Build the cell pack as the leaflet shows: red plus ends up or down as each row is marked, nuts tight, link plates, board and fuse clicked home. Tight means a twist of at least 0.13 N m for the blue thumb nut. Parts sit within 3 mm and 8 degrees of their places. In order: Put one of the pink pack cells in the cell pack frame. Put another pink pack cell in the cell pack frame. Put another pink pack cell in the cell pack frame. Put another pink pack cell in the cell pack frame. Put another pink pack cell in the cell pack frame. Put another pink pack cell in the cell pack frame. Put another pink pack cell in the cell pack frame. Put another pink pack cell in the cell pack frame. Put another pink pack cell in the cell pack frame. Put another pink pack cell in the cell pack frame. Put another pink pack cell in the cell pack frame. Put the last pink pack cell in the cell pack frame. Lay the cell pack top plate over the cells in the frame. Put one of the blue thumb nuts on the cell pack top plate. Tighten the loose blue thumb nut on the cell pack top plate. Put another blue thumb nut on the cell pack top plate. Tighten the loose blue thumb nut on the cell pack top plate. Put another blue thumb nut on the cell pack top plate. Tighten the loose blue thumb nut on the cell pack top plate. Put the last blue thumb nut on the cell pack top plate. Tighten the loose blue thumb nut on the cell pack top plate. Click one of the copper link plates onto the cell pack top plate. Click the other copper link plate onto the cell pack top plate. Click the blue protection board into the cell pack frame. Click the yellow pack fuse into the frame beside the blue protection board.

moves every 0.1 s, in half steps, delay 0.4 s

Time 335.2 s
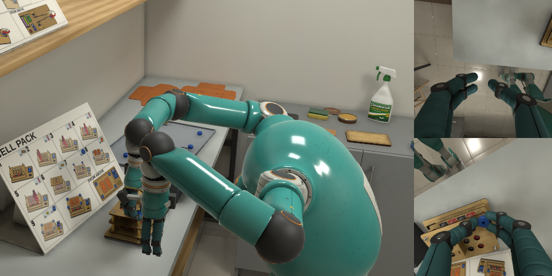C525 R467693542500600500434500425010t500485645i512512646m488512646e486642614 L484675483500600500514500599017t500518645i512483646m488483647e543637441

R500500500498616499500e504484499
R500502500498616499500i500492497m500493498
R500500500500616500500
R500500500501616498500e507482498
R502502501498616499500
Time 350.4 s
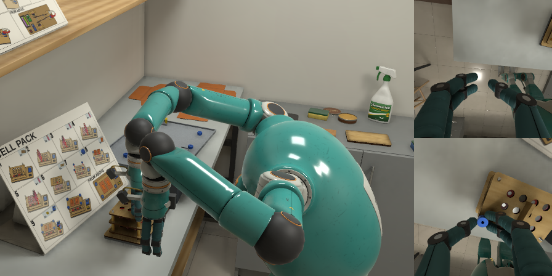C525 R467693542500600500488500599014t500481644i512511647m488513645e488635614 L484675483500600500514500599017t500518645i512483646m488483647e543637441

R500502500502388501500t500501500i500498500
R501500498500386500500t500502500e496512499
R500500500502386501500
R500500500502386501500i500498499
R500500500502384501500e497510501
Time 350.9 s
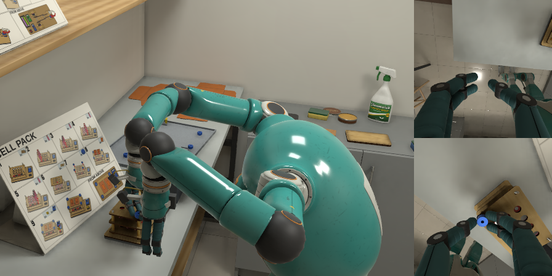C525 R467693542500600500434500575015t500481644i512512646m488513645e487637614 L484675483500600500514500599017t500518645i512483646m488483647e543637441

R500500500500384500500t500501499
R500500500502386501500
R499500502502386501500i500498499e498508499
R499500502502384501500
R499500502500384500500t500502500
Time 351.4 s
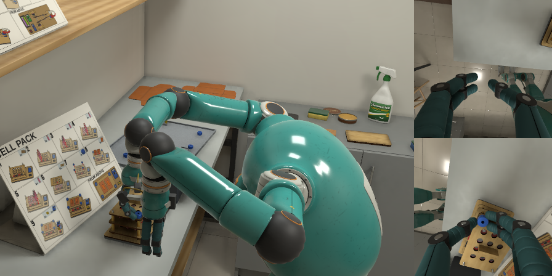C525 R467693542500600500403500477014t500482645i512512646m488513645e486640614 L484675483500600500514500599017t500518645i512483646m488483647e543637441

R500500500500386500500i500497499e498506499
R500500500502386501500
R500500500501386503500i500497499
R500500500502386501500t500501499i500496499e499508497
R498500499502386501500
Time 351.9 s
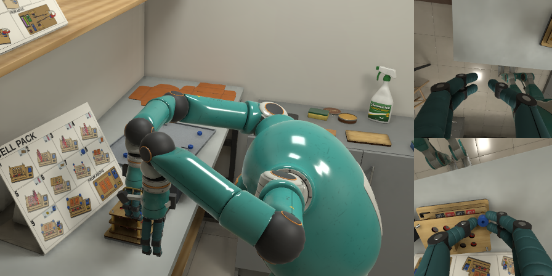C525 R467693542500600500474500403014t500482644i512512646m488513645e485643614 L484675483500600500514500599017t500518645i512483646m488483647e543637441

R500500500502384501500e500504500
R500500500500384500500
R500500500500384500500
R500502500502386501500e500502500
R500500500501386503500
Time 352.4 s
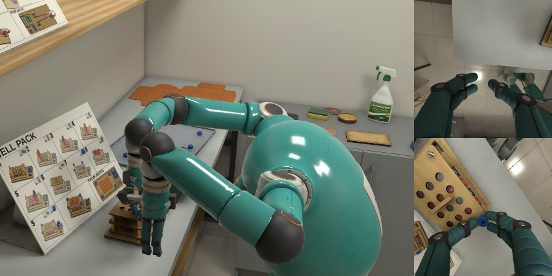C525 R467693542500600500572500431013t500482644i512512646m488514645e485645614 L484675483500600500514500599017t500518645i512483646m488483647e543637441

R500498500501386503500t500502500
R500500500502386501500
R501500498502384501500e501502498
R501500498500392500500i500498499
R501500498500432500500t500502499
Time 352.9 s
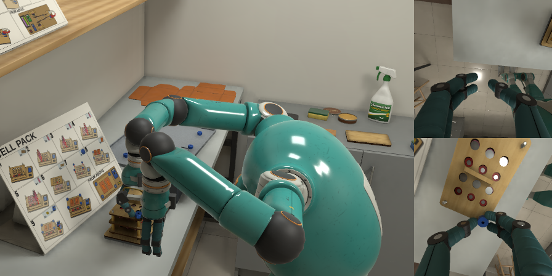C525 R467693542500600500595500531013t500482644i512511646m488514645e485646614 L484675483500600500514500599017t500518645i512483646m488483647e543637441

hold
R502500501500496500500
hold
Rt500498501i500501500m500499501
R503500499500502500500t500497501i500502501m500498501
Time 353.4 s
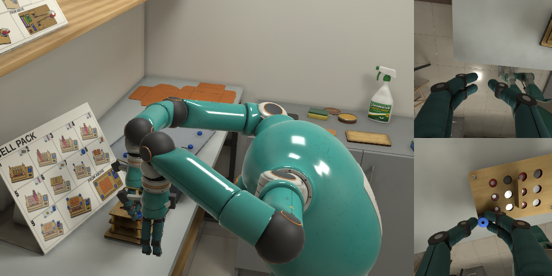C525 R467693542500600500541500591013t500483644i512511646m488514645e485648614 L484675483500600500514500599017t500518645i512483646m488483647e543637441

R503502499500504500500
R503502499500506500500t500498501m500496501
R501502498500506500500m500496500
R501502498500506500500m500495500
R500502500500506500500t500501500m500499499
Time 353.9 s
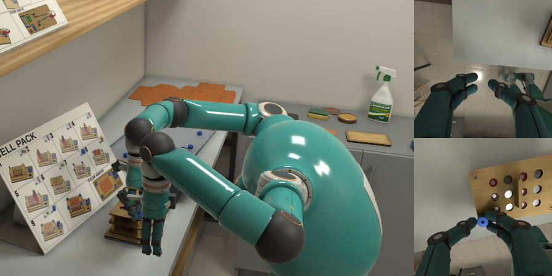C525 R467693542500600500541500591015t500480645i512512646m488513646e485648614 L484675483500600500514500599017t500518645i512483646m488483647e543637441

R500502500500514500500t500511496i500492497m500492496
R500502500500524500500t500521491i500484493m500485492
R501500498500542500500t500525487i500480490m500479489
R501498498500558500500t500523488i500481491m500480490e502494501
R500498500500566500500t500523489i500481491m500482492
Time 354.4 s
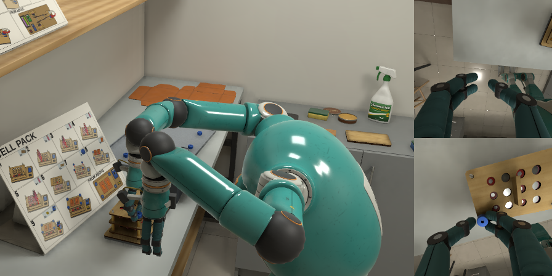C525 R468694542500600500547500588015t500479645i512513647m488510647e485648613 L484675483500600500514500599017t500518645i512483646m488483647e543637441

R500498500498568499500
R500498500498568499500m500484492e501492504
R500498500498568499500
R500498500500568500500
R500498500500568500500
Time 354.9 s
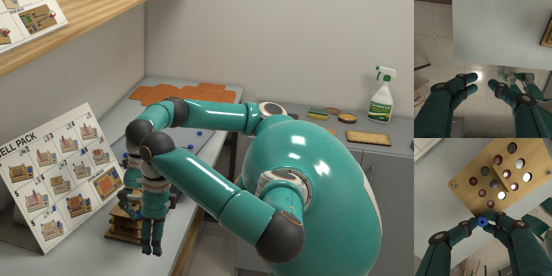C525 R468694542500600500582500557008t500484644i512510645m488506645e485647613 L484675483500600500514500599017t500518645i512483646m488483647e543637441

R499498502500568500500
R501498503500570500500
R501498503500570500500e501490503
R501498503498568499500
R501498503498568499500
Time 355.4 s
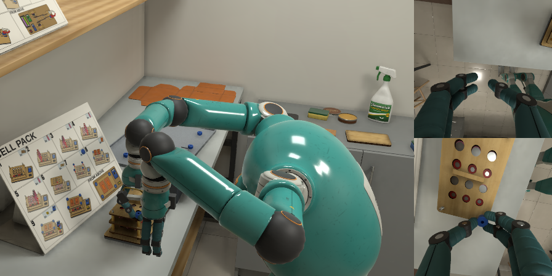C525 R467694542500600500600500496008t500484644i512510645m488506645e485646613 L484675483500600500514500599017t500518645i512483646m488483647e543637441

R501498503500568500500
R502498501500568500500
R504498501500568500500
R503498503498568499500e501488504
R504498501499568497500
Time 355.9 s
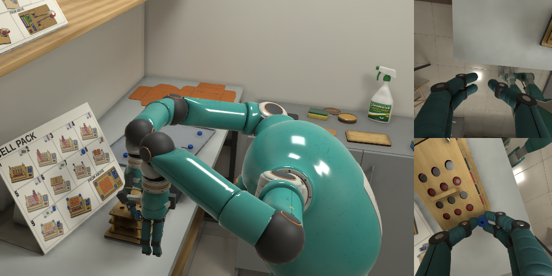C525 R467694542500600500578500437008t500484644i512510645m488506645e485645614 L484675482500600500514500599017t500518645i512483646m488483647e543637441

R504498501501568498500
R504498501500568500500
R504498501500568500500
R504498501498566499500
R504498501498568499500e500492500
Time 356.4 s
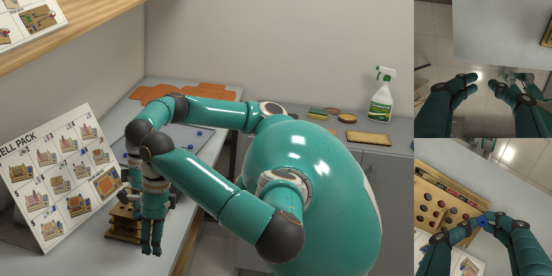C525 R467694542500600500524500403007t500484644i512510645m488507645e485644614 L484675483500600500514500599017t500518645i512483646m488483647e543637441

R504498499500568500500
R504498499501568498500
R504498499499568497500
R504498499498568499500e501490503
R504498499498568499500
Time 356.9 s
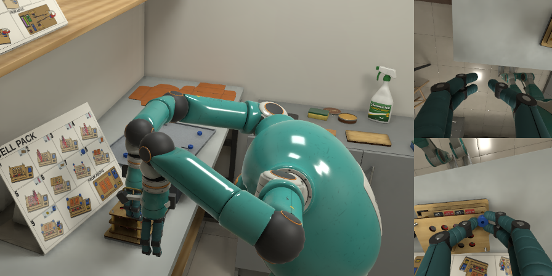C525 R467694542499600500461500408007t500484644i512510646m488507645e485643614 L484675483500600500514500599017t500518645i512483646m488483647e543637441

R504498499500568500500
R505498497500568500500
R505498497498568499500
R505498497498566499500e502490501
R503498497499568497500t500522489i500480490m500483491
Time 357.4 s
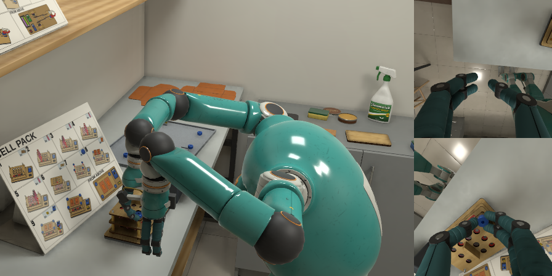C525 R467694542500600500414500450007t500484644i512510646m488507645e486642614 L484675483500600500514500599017t500518645i512483646m488483647e543637441

R503498497499568497500
R503498497498568499500
R503498497500568500500e505488497
R503498497500568500500
R503498497498568499500
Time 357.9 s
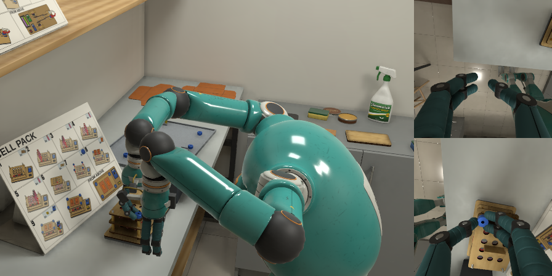C525 R467694542500600500401500511007t500484644i512510646m488507645e486640614 L484675483500600500514500599017t500518645i512483646m488483647e543637441

R503498499498566499500
R503498499498566499500e504486501
R503498497498568499500
R503498499498568499500
R501498498498568499500
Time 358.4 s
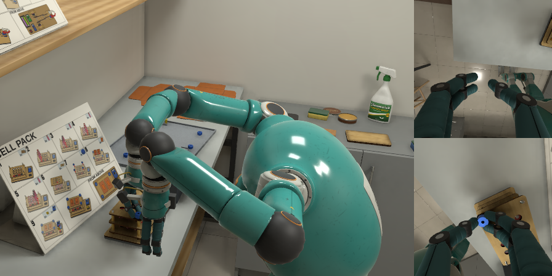C525 R467694542500600500427500569007t500484644i512510646m488507645e487638614 L484675483500600500514500599017t500518645i512483646m488483647e543637441

R501500498500564500500
R501500498500540500500
hold
hold
R501498498t500517493i500484493m500487494
